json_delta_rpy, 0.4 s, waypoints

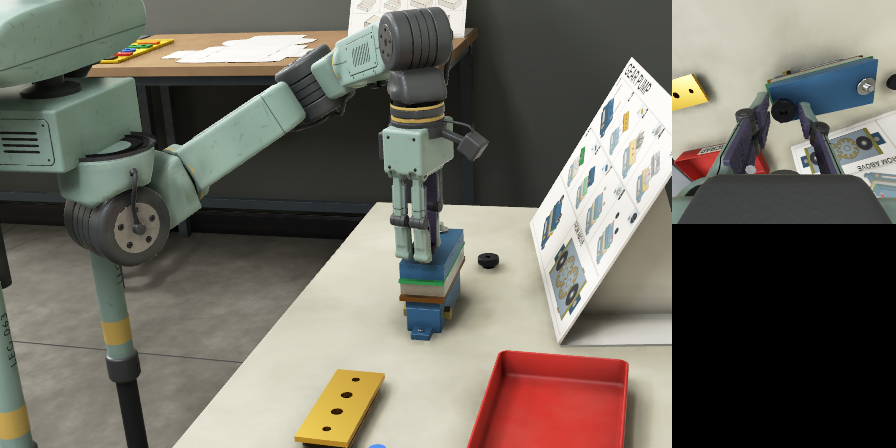R 649 7 981, 0 0 -100, 25 97 0, 36. Base. Camera 920 -1076 1406, -31 89 -34, 95 31 -7

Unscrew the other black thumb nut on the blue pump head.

{"arm": {"position": {"x": -0.1, "y": -0.1, "z": 0.1}, "rotation": {"roll": 0.0, "pitch": -0.5, "yaw": -52.0}}, "base": {"forward": -0.1, "left": 0.0, "turn_left": 0.0}}
